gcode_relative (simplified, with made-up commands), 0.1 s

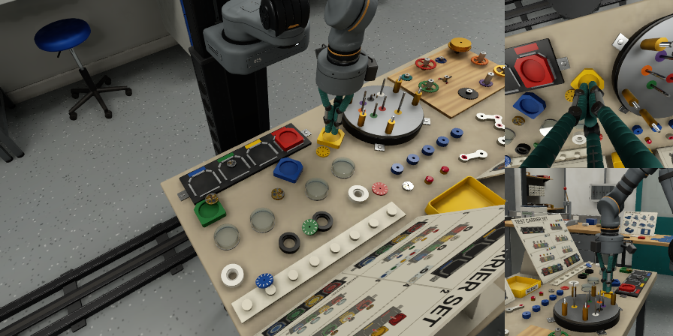R 476 -3 38, -1 1 -100, -51 86 1, 3. Base. Camera 907 -438 616, -58 27 -77, 51 86 -8

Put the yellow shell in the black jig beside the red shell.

G91 G1 X0.2 Y0.0 Z-4.1 A0.0 B0.0 C-1.0 S6.8
